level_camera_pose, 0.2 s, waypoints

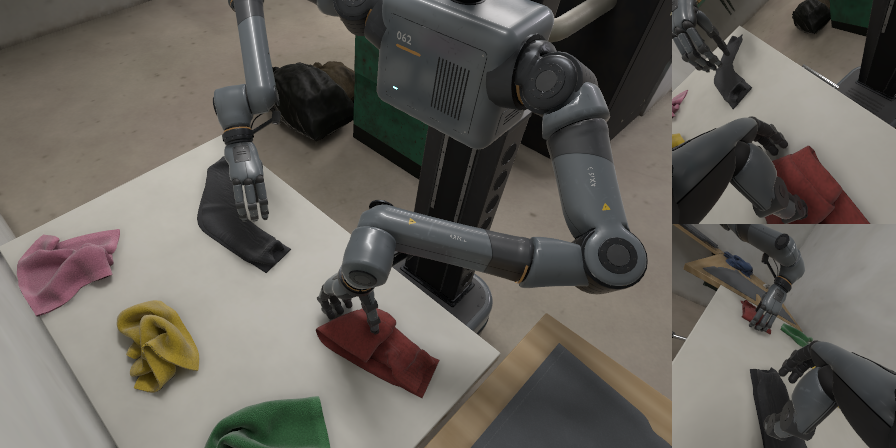R -170 751 736, 6 97 -24, 21 -25 -95, 57, tips 17 10 124, 27 83 125, 6 84 125, -16 84 121. L 40 798 489, 22 94 -27, 60 -34 -72, 74, tips 17 -2 124, 28 -92 124, 6 -92 125, -17 -92 121. Base. Camera 953, 0 74 67, 100 0 0
R457688434506597476521475405057t500500500i500500500m500500500r500500500 L510699372522594473560466428074t500500500i500500500m500500500r500500500 B500500500

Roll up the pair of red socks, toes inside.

Rr500501500 L510700372524593470559462429063t500492501i500506501m500503500r501506500
